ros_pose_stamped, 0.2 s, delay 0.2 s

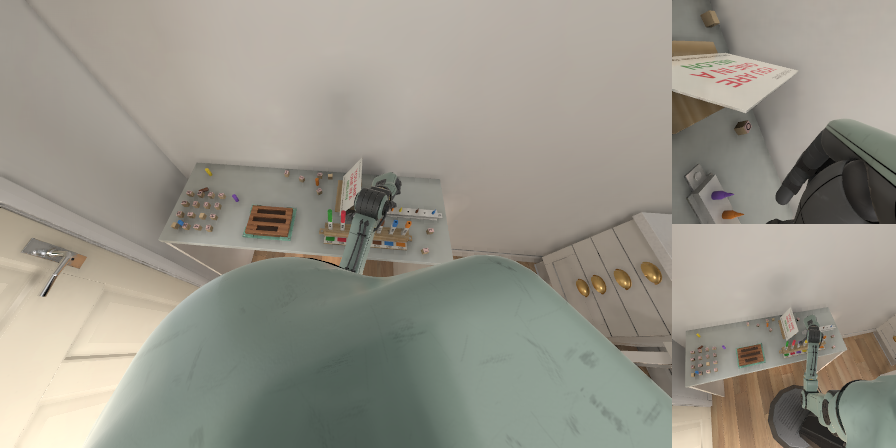R 354 -451 108, -24 -52 -82, 85 -52 8, 8, tips 19 37 149, 21 76 150, 8 53 90, -13 49 80. Base. Head -33 62. Camera 84 -35 775, 39 -25 -88, -54 -84 0
pose: {position: {x: 0.3543, y: -0.4510, z: 0.1079}, orientation: {x: 0.838, y: 0.453, z: -0.243, w: 0.180}}
gripper: {position: 0.0081}
thumb: {thumb_x: 0.0193, thumb_y: 0.0369, thumb_z: 0.1486}
index: {index_x: 0.0207, index_y: 0.0756, index_z: 0.1503}
middle: {middle_x: 0.0082, middle_y: 0.0525, middle_z: 0.0896}
ring: {ring_x: -0.0135, ring_y: 0.0486, ring_z: 0.0798}
base: {forward: 0.0000, left: 0.0000, turn_left: 0.000}
head: {pan: -0.576, tilt: 1.084}

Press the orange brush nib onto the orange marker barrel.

pose: {position: {x: 0.3531, y: -0.4708, z: 0.0684}, orientation: {x: 0.828, y: 0.471, z: -0.235, w: 0.193}}
gripper: {position: 0.0083}
thumb: {thumb_x: 0.0195, thumb_y: 0.0367, thumb_z: 0.1487}
index: {index_x: 0.0207, index_y: 0.0760, index_z: 0.1502}
middle: {middle_x: 0.0074, middle_y: 0.0521, middle_z: 0.0896}
ring: {ring_x: -0.0135, ring_y: 0.0487, ring_z: 0.0798}
